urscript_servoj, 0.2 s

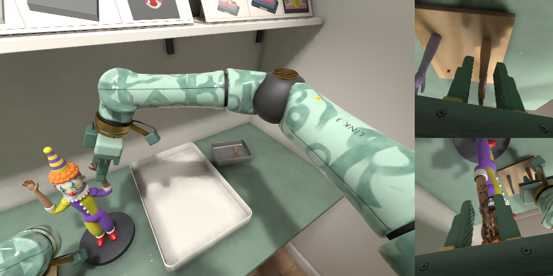R joints 105 10 -94 77 127 -74 -1, 532 83 274, 3 46 -89, -100 6 0, 26. L joints 71 48 -91 113 101 -130 -155, 403 301 60, -1 46 -89, -100 1 1, 26. Torso joints 300. Base. Camera 161 -34 599, 73 -31 -61, -39 -92 0
servoj([1.8371, 0.1718, -1.6383, 1.3451, 2.2230, -1.2974, -0.0207]) # right
rq_move(195) # right
servoj([1.2349, 0.8374, -1.5951, 1.9767, 1.7611, -2.2696, -2.7116]) # left
rq_move(194) # left
set_torso([0.300])
set_base([0.000, 0.000, 0.0000])

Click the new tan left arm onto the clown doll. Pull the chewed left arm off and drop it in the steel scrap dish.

servoj([1.8355, 0.1670, -1.6393, 1.3420, 2.2213, -1.2957, -0.0173]) # right
servoj([1.2315, 0.8421, -1.5920, 1.9752, 1.7567, -2.2650, -2.7188]) # left
set_base([0.000, 0.000, -0.0004])
